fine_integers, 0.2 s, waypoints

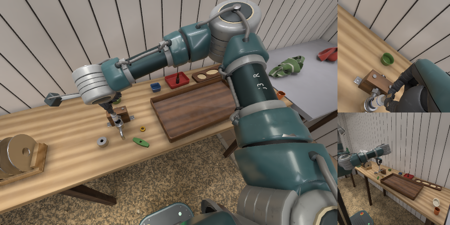R 511 56 175, 0 0 -100, 100 1 0, 0, tips 16 36 124, 16 55 125, 7 45 64, -10 42 57, -22 41 52. Base. Head -21 52. Camera 124 -28 578, 57 -22 -79, -36 -93 0
51064,5609,17521,22098,22240,7,0,1617,3555,12375,1644,5508,12508,661,4479,6424,-968,4241,5703,-2180,4142,5202,0,0,0,-3670,9092

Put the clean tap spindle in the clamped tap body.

51102,5624,17003,22104,22272,18,0,1718,4205,12187,1730,4952,12313,658,4481,6415,-974,4254,5676,-2131,4068,5207,16,-4,-1,-3663,9090
